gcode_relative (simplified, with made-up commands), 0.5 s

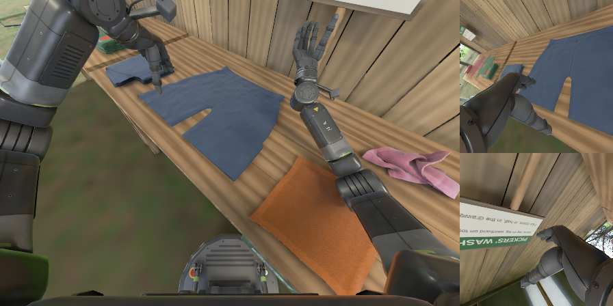R 721 -277 1103, 37 -18 91, 92 0 -38, 96, tips 15 -12 123, 21 106 124, 4 106 125, -13 107 122, -28 104 102. L 574 189 1019, 0 0 -100, -100 0 0, 96, tips 15 12 123, 21 -106 124, 4 -106 125, -13 -107 122, -28 -104 102. Base. Head 0 47. Camera 147 0 1262, 56 0 -83, 0 -100 0

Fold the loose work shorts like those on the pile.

T1 G91 G1 X21.0 Y-59.2 Z-85.3 A48.8 B11.4 C0.1 S96.0
